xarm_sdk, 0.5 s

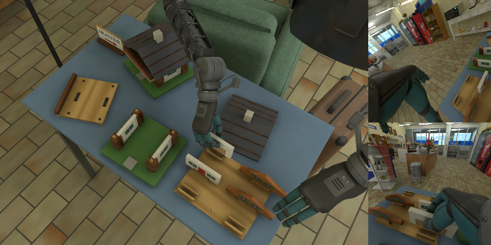R 468 -151 97, 0 50 -86, 100 -1 0, 9, tips 15 33 125, 21 56 126, 4 57 125, -13 56 122. L 577 103 307, 3 -8 -100, -90 44 -6, 96, tips 15 12 123, 21 -106 124, 4 -106 125, -13 -107 122. Base. Camera 878 11 960, -41 -28 -87, -58 82 1
right.set_servo_cartesian([467.7, -150.5, 96.7, 179.9, -30.2, 89.6])
right.set_gripper_position(79)
right.move_thumb(15.2, 32.6, 124.9)
right.move_index(21.2, 56.0, 125.9)
right.move_middle(3.9, 56.9, 125.3)
right.move_ring(-12.7, 56.1, 121.5)
left.set_servo_cartesian([577.2, 103.4, 307.4, -176.5, -3.5, -116.3])
left.set_gripper_position(850)
left.move_thumb(15.0, 12.0, 123.1)
left.move_index(21.1, -105.6, 124.2)
left.move_middle(4.0, -106.2, 125.3)
left.move_ring(-12.6, -106.9, 121.5)
base.move(0.0, 0.0, 0.0)

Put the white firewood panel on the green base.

right.set_servo_cartesian([496.4, -260.7, 149.9, 180.0, -32.3, 91.6])
right.set_gripper_position(0)
right.move_thumb(15.7, 38.5, 123.1)
right.move_index(20.9, 51.7, 124.6)
right.move_middle(3.9, 56.0, 124.9)
right.move_ring(-12.6, 54.9, 121.3)
left.set_servo_cartesian([577.3, 103.1, 307.4, -176.6, -3.5, -116.3])
base.move(-0.2, 0.0, 0.0)
